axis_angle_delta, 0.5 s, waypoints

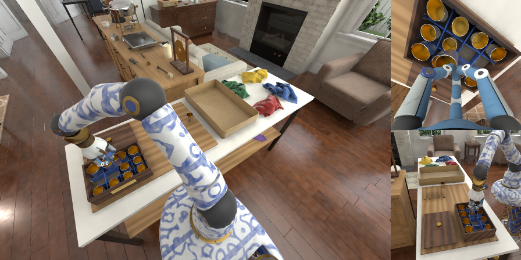R 490 250 153, 0 -9 -100, 0 100 -9, 0, tips 0 -8 146, 2 5 143, -4 4 145. Base. Camera 4 109 756, 53 -35 -77, -55 -83 0

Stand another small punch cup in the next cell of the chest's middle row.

position: -1.1 5.0 -0.4; rotation: -0.57 -0.11 -0.81 1.2; gripper: 1.2; thumb: 0.0 1.9 -1.1; index: -1.6 -1.2 -1.4; middle: 1.9 -1.3 -1.6
base: 0.0 0.0 0.0
